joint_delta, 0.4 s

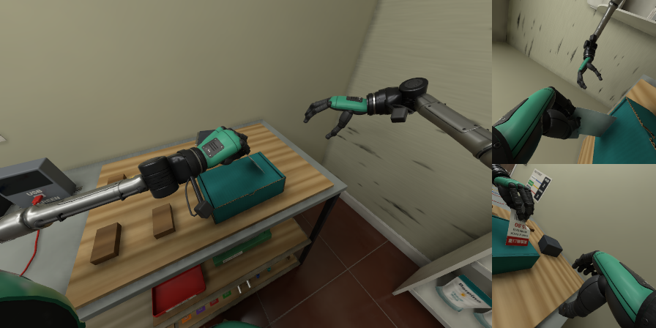R joints 88 26 -65 44 129 -67 -71, 684 -90 997, 12 48 -87, 22 84 49, 75, tips 15 2 124, 21 91 126, 4 91 125, -13 92 122, -27 92 108. L joints 32 71 -36 137 4 -25 45, 509 120 996, 74 -21 -63, -41 61 -68, 0, tips 14 -41 123, 21 -51 125, 2 -50 125, -12 -43 119, -28 -49 110. Torso joints 213. Base. Head 13 32. Camera 158 20 1270, 73 20 -66, 23 -97 -4

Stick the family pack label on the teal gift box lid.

R500500500499500500500499t500499500i500499499m500500500r500500500l500501500 L298548638517344553633500t503471486i498519491m504511493r500500500l500500500 B500500500
